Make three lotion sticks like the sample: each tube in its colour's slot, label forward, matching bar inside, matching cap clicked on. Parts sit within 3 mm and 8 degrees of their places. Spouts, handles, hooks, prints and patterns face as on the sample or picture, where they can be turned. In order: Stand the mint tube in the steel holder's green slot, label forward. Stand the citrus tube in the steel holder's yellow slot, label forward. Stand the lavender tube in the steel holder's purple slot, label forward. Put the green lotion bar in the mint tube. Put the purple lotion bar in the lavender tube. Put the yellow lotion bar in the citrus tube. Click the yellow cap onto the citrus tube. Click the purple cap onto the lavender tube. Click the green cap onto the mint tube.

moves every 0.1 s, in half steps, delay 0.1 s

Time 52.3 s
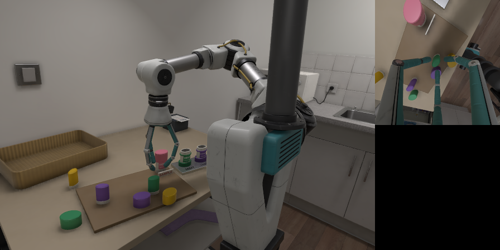C518 R481595420501600501554500416039t500474699i523513700m478513699e542504480

hold
hold
R500500496
hold
hold
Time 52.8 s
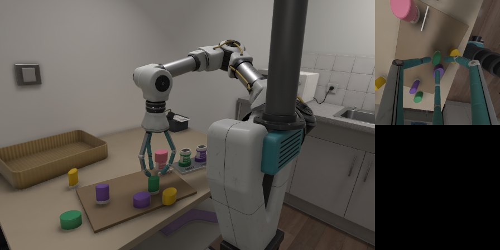C518 R480597419500600500549500413039t500474699i523513700m478513699e542504480

R500510496
R500520496
R500530498502500500500
R500534498t500503500i497499500m502499500
R500530498t500505500i495497500m504498500
R500522496t500505500
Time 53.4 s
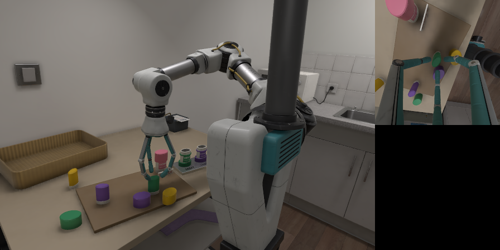C518 R480602419500600500549500413036t500475699i521512700m478512699e540507480

Rt500505500i496498500m504498500
Rt500503499i496498499m503498499
Rt500507498i490494497m509495497
R500500498t500507498i490494497m510494497
Rt500507498i491494497
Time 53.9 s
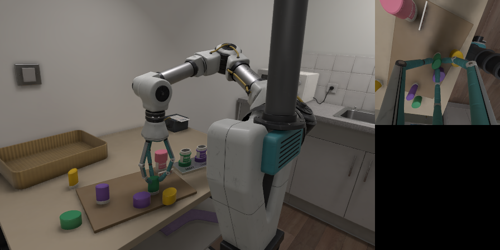C518 R480604419500600501549500413025t500481699i516509699m483510699e539507480

Rt500508498m508495498
hold
Rm507494498
R500492498t500508498i491493497m508493497
R500482496
R502458498
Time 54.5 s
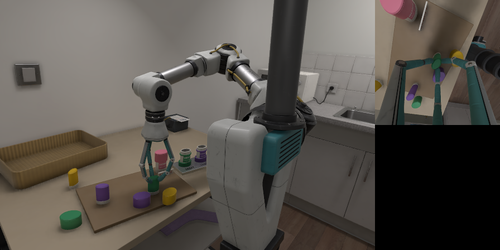C518 R480603419500600500549500413024t500481699i515509699m484510699e539507480

R502430502t500509497
R508404514500498500500i491492496e552460501
R518388532t500510497m509493496e572462505
R527388556500496500500
R539400581i491491496m510492496
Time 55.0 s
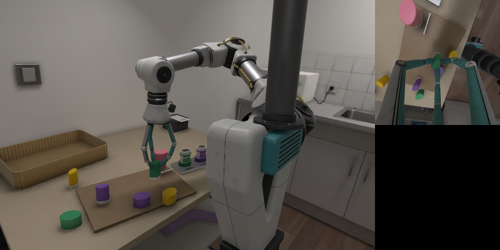C518 R482586423500600500549500413024t500481699i515509699m484509698e549501480

R549422601500496500500i490491496
R556444613502496500500
R560466621m509491497e624532524
R560482625502496498500e618538520
R562494627502496498500
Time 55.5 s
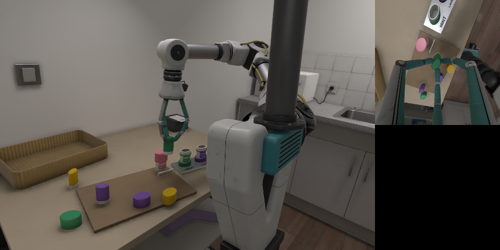C518 R494575448499600500552501415024t500481699i515509699m484509699e572505485

R562502627
R558510621502496500500
R554520611
R545526589502496498500
R531530560
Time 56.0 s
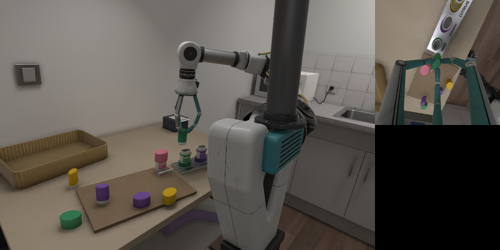C518 R504578469500600500554501416024t500481699i515509699m484509699e590515487

R518524532
Ri491490496m509491496
R502506502
R500500498
hold
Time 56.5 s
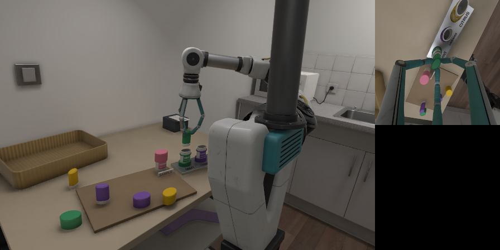C518 R506582474500600501554501416024t500480699i515508699m485509699e593517487

hold
R500504496e506500498
R500512496
R500520496
R500524496
R500524498
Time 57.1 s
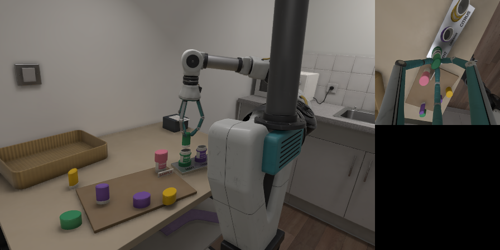C518 R506584474500600501554501416024t500480699i515508699m485509699e593517487

R500524498
R500530498
R500538496i491491496m508490497
R500548496
R500556496
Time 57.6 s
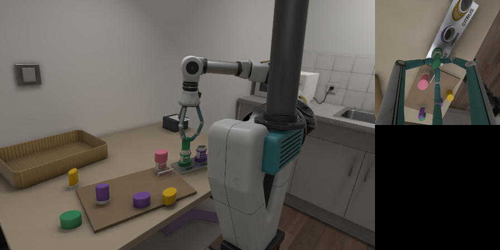C518 R506591474500600501554501416024t500480699i515508699m484508699e593520488

R500554498
R502546498
R502538498
R500532498e504506500
Re506502500
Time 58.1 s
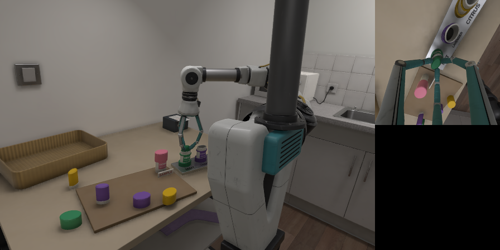C518 R506600474500600501554501416024t500480699i515508699m484508699e593523488

hold
R500510498
R500510498500500500500i493491497m507491497
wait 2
R500502498t500509498i494493498m505493498
R500494498t500503499i498498499m502498499
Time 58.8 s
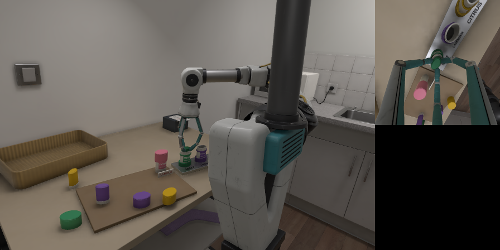C518 R506600474500600501554501416023t500480699i515507698m485508698e593522488

Rt500499500i501500500m499500500
R500494498t500499500i501501500m499500500
Rt500498500i501501500m499500500
Rt500498500i502501500m498501500
Rt500496500i503501500m496502500
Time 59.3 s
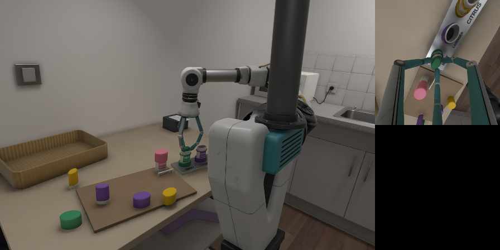C518 R506600474500600501554501416030t500476699i518509699m482510698e593522488

Rt500498500i503501500m497501500
Ri503502500m497501500
R500496496i503502500m498502500
R500486496i502502501m498502501
R498472494t500499501i502502501
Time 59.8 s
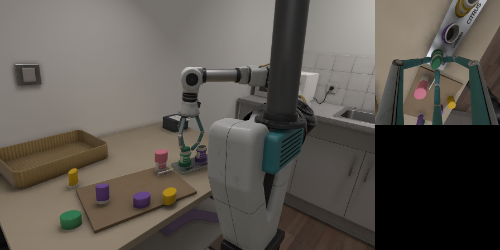C518 R506599474500600501554501416038t500475699i522512699m478512699e593522488

R488448484
R474434470500504500500
R451436443500506500500
R427450417500508500500e416452501
R411470399500510500500
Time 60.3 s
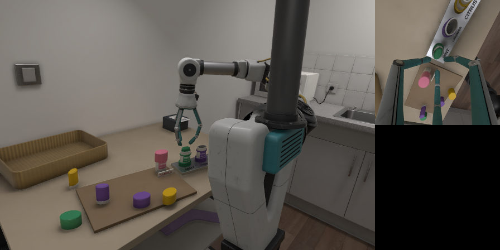C518 R500589467500600501552501415040t500473700i523513700m477513699e585516488

R404484389500512500500
R404492387500512500500
R404496387500512500500e370462480
R404498385500510502500
R402500385498510502500
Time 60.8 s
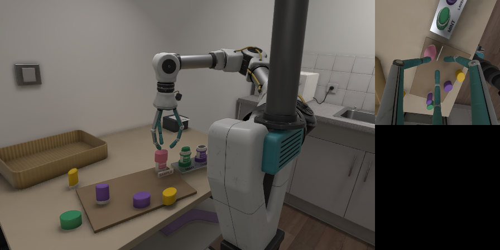C518 R481587446501600502545501411040t500473700i523513700m477513699e559507485

R402500385498510502500
R402502387498512502500
R404504387500512502500e373486444
R404508385500512502500e375488436
R404512385500512502500e379492430
